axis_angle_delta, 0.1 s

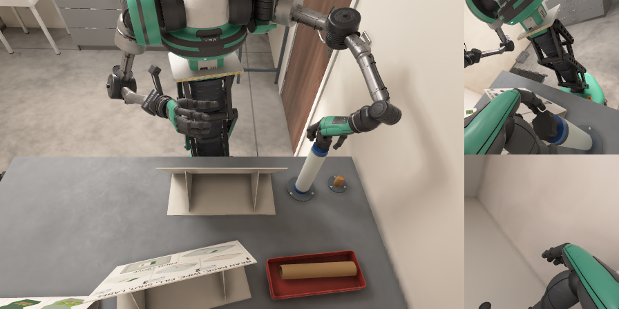R 450 -80 488, 36 93 11, 84 -37 39, 96, tips 15 -12 123, 21 106 124, 4 106 125, -13 107 122, -28 104 102. L 494 288 316, 0 1 -100, 70 71 1, 61, tips 15 -10 124, 24 -85 126, 7 -87 125, -10 -41 61, -22 -39 56. Base. Camera 954 -177 987, -57 19 -80, 26 96 4

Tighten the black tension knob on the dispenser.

right position: -0.1 0.0 0.0
left position: -0.2 -0.1 0.0; rotation: -0.01 -0.01 1.00 29.0; gripper: 5.7; thumb: 0.0 -0.1 0.0; index: 0.0 0.1 0.0; middle: 0.0 0.3 0.0; ring: 0.0 -0.1 0.3; little: 0.0 0.0 0.2
base: 0.0 0.0 0.0
